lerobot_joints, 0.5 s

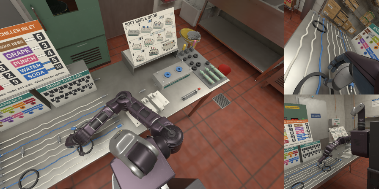R joints 76 -7 -97 101 46 -64 56, 345 248 855, 0 0 -100, 50 87 0, 24, tips 13 21 104, 20 58 105, 5 58 105, -8 34 56, -18 33 50. Torso joints 618. Base. Camera 29 27 1703, 42 -30 -86, -52 -85 4
{"j1.pos": 76.2, "j2.pos": -6.7, "j3.pos": -97.2, "j4.pos": 100.6, "j5.pos": 45.6, "j6.pos": -64.1, "j7.pos": 56.2, "grip.pos": 30, "thumb_x.pos": 12.6, "thumb_y.pos": 21.1, "thumb_z.pos": 104.4, "index_x.pos": 19.7, "index_y.pos": 57.8, "index_z.pos": 104.9, "middle_x.pos": 5.3, "middle_y.pos": 57.9, "middle_z.pos": 104.9, "ring_x.pos": -8.4, "ring_y.pos": 33.9, "ring_z.pos": 55.6, "little_x.pos": -18.0, "little_y.pos": 32.9, "little_z.pos": 50.0, "t1.pos": 617.8, "forward.pos": 0.0, "left.pos": 0.0, "turn_left.pos": 0.0}

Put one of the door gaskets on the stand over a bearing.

{"j1.pos": 69.2, "j2.pos": -5.9, "j3.pos": -95.0, "j4.pos": 98.8, "j5.pos": 41.1, "j6.pos": -65.7, "j7.pos": 51.5, "grip.pos": 30, "thumb_x.pos": 13.1, "thumb_y.pos": 20.5, "thumb_z.pos": 103.8, "index_x.pos": 19.7, "index_y.pos": 57.8, "index_z.pos": 104.9, "middle_x.pos": 5.3, "middle_y.pos": 58.0, "middle_z.pos": 104.9, "ring_x.pos": -8.4, "ring_y.pos": 34.0, "ring_z.pos": 55.7, "little_x.pos": -17.5, "little_y.pos": 32.9, "little_z.pos": 50.6, "t1.pos": 616.9, "forward.pos": 0.0, "left.pos": -0.1, "turn_left.pos": 0.0}
